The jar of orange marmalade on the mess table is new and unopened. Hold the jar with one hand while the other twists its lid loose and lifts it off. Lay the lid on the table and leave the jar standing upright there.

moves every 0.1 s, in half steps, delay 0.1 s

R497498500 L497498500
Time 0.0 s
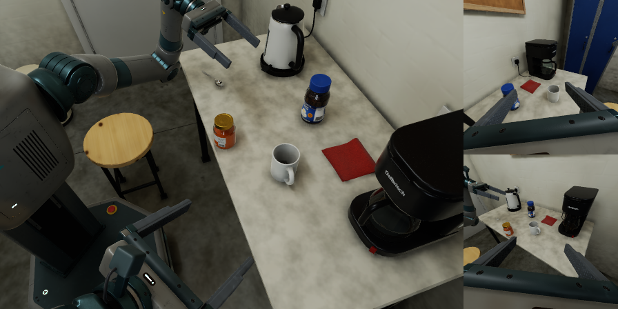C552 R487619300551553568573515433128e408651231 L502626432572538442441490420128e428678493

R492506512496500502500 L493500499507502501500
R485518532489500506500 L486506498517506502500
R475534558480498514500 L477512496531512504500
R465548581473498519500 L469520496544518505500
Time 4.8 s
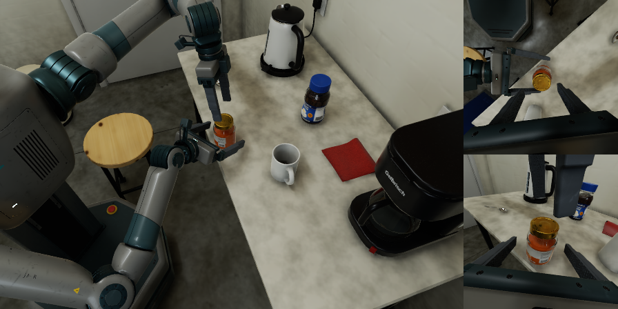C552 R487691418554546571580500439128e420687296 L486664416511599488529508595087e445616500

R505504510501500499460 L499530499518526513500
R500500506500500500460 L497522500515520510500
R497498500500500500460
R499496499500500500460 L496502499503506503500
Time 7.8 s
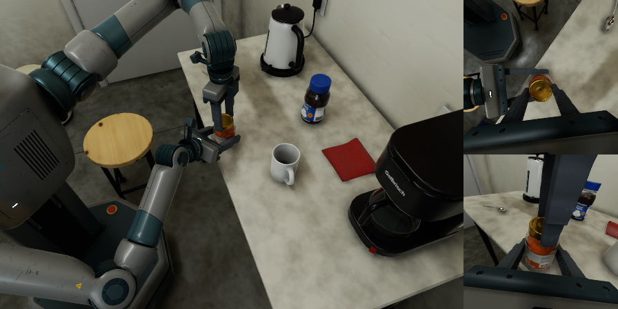C552 R489693420554546571580500440071e420687298 L486676416500600500547500588059e452607494

R499494499501502499500 L497498497500452500500
L499498499500432500500
L497498500499408499500
L497498500499392499500
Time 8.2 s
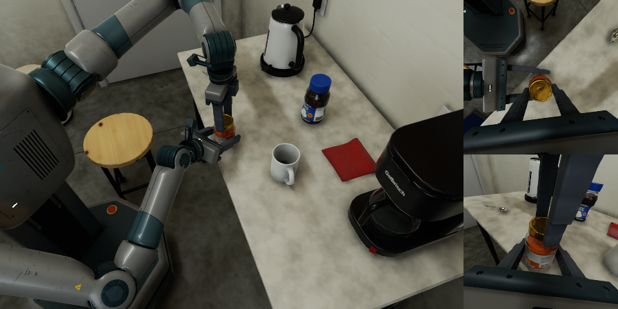C552 R489693420552545572581500442071e420686297 L486676416500600500528500596059e452607494

L497496497499380499500
L497498497500374500500e501504501
L497498497500372500500
L497498497497370500500
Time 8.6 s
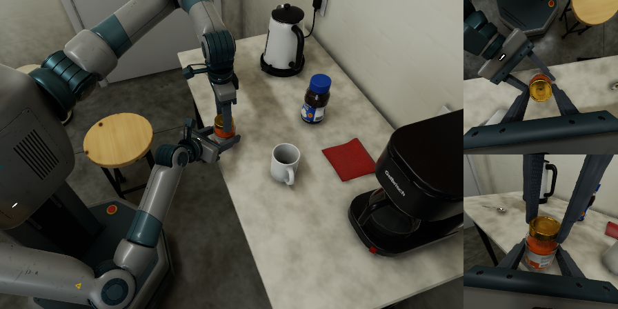C552 R489693420554545571579500439071e419688298 L486676416500600501462500592059e452606493

L499498499499370499500
L497498497499370499500
L497498497499370499500
L497498497499370499500
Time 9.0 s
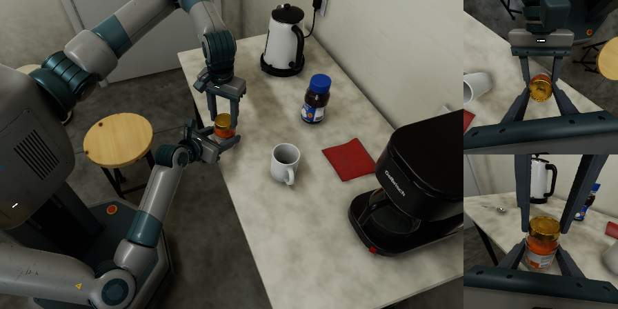C552 R489693420554545571579500439071e419688298 L486676416500600501408500539059e452606493

L499498499499372499500
L499498499499372499500e500504500
L499498499499370499500
L499498499499370499500
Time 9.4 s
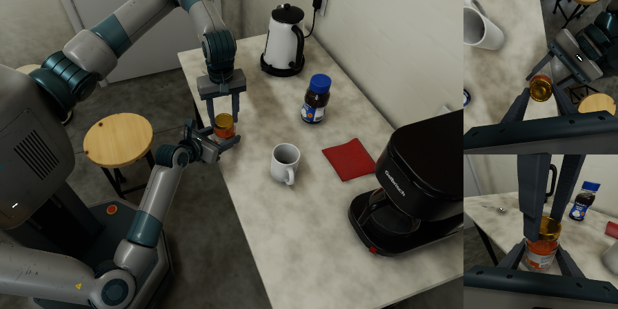C552 R489693420554545571579500439071e419688298 L486676416500600500407500464059e452605493

L499498499499370499500
L499498499499370499500
L499498499501370499500e503502500
L499498499501370499500
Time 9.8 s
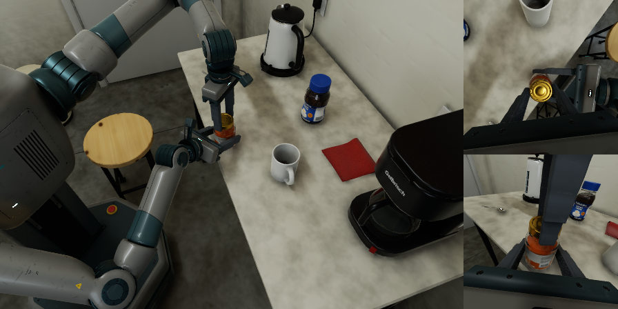C552 R489693420554545571579500439071e420688298 L486676416500600500459500409059e451605494

L499498499500372500500
L499498499499370499500
L499496499499370499500
L499496499501372499500
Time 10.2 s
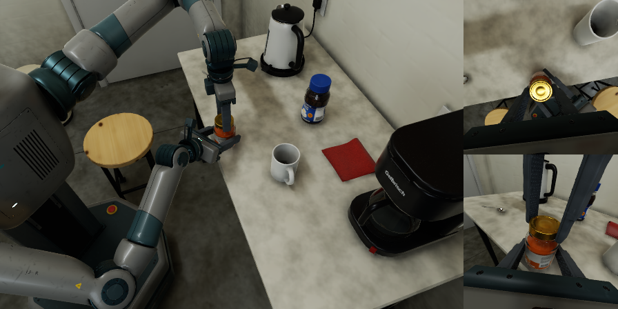C552 R489693420554545571580500439071e420687299 L486676416500600500534500406059e452605494

L499494499500384500500
L499494499500398500500
L499492499500420500500e501500499
L499490499500442500500
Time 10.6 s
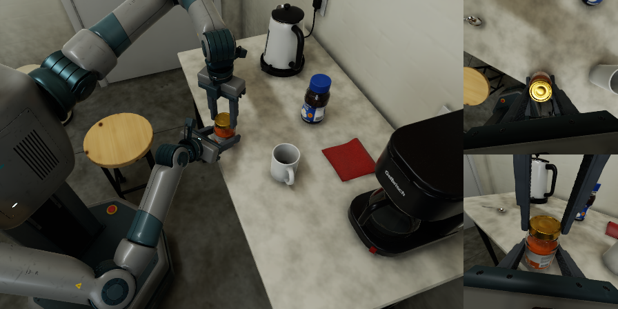C552 R489692420554545571580500439071e420687299 L486675416500600500587500451059e451604494

L499490499500468500500
hold
L496496499500496500500
hold
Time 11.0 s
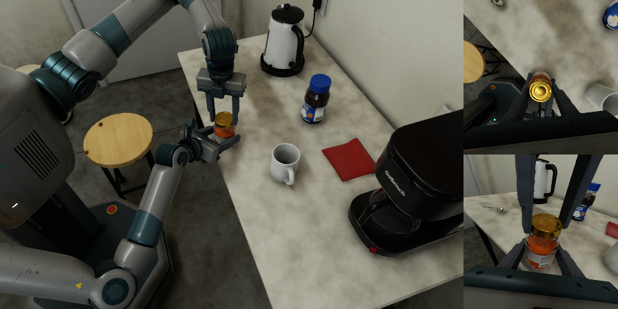C552 R489692420554545571580500439071e420688299 L486674416500600500597500476059e451604493

hold
L499492499
L500482500501502499500
L513460504501514499500
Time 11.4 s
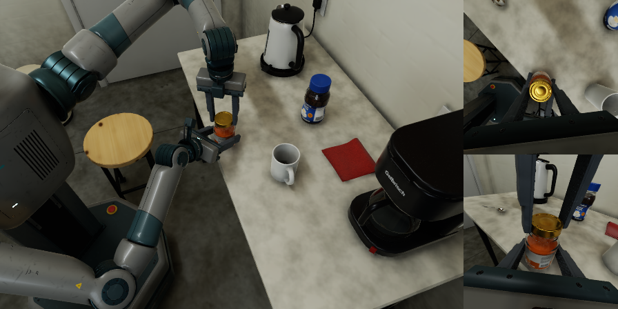C552 R489693420554545571580500439071e420688299 L486674416500600500597500476059e451604493

L532446510501528499500
L564458522500540500500
L587488529500544500500
L597528533500542500500
